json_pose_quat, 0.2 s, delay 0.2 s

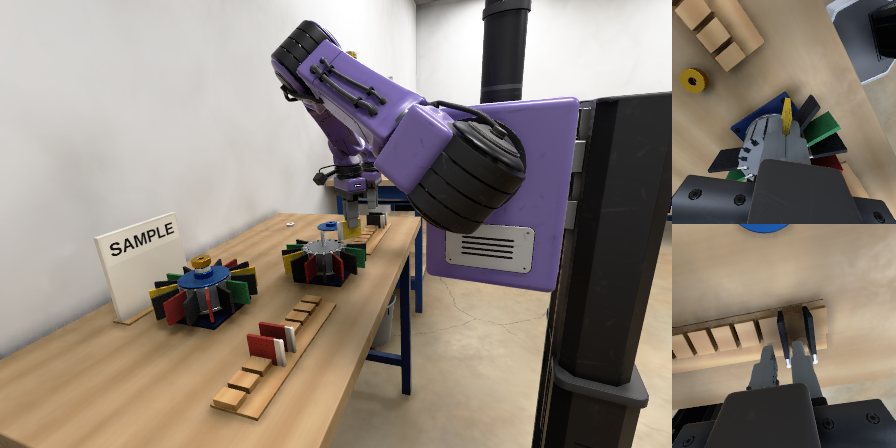R 471 -449 945, 0 0 -100, 14 -99 0, 19. L 398 -126 978, 0 0 -100, -79 61 0, 5. Base. Camera 13 627 1231, 48 -83 -29, -88 -48 -7
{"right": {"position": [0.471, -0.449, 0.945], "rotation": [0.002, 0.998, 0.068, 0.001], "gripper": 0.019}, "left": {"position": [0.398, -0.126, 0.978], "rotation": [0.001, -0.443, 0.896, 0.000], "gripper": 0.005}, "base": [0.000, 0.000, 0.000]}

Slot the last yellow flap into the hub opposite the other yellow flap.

{"right": {"position": [0.471, -0.448, 0.932], "rotation": [0.002, 0.997, 0.073, 0.001]}, "left": {"position": [0.398, -0.125, 0.969], "rotation": [0.000, -0.444, 0.896, 0.000], "gripper": 0.000}}
